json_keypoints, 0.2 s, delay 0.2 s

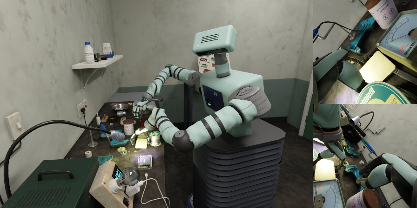R 489 -229 880, 29 18 -94, 79 50 34, 8, tips 13 29 105, 18 50 105, 4 50 105. L 505 -121 763, 4 -1 -100, -95 30 -4, 70, tips 13 2 104, 18 -81 105, 3 -81 105. Base. Camera 628 804 1303, -22 -92 -32, -97 25 -5
{"right": {"points": [454.5, -251.3, 992.6, 477.9, -236.3, 875.0, 500.4, -222.0, 884.7], "thumb": [12.8, 29.1, 104.9], "index": [17.7, 50.0, 105.2], "middle": [3.6, 49.9, 105.4]}, "left": {"points": [499.7, -119.3, 883.3, 461.6, -107.2, 761.5, 547.8, -134.4, 765.4], "thumb": [12.9, 2.3, 104.2], "index": [17.7, -81.0, 105.1], "middle": [3.4, -80.5, 105.3]}, "base": [0.0, 0.0, 0.000]}

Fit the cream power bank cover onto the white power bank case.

{"right": {"points": [454.4, -251.3, 992.6, 477.9, -236.2, 875.0, 500.3, -222.0, 884.7], "thumb": [12.9, 28.7, 105.0], "index": [17.7, 50.4, 105.3], "middle": [3.6, 49.3, 104.9]}, "left": {"points": [499.2, -119.3, 880.7, 463.4, -107.9, 758.9, 544.9, -133.6, 762.6], "thumb": [12.7, -2.6, 105.1], "index": [17.8, -77.0, 105.1], "middle": [3.4, -77.5, 105.3]}, "base": [0.0, 0.2, 0.000]}
